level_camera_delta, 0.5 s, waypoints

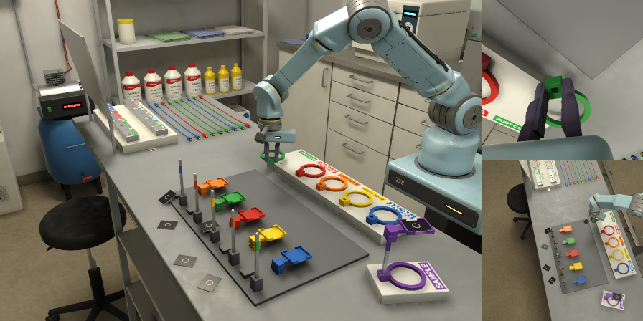R 77 548 1139, -2 99 -12, -99 0 13, 17. Base. Camera 612, 0 44 90, 100 1 0

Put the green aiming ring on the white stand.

R532501527500595499483 B500500500
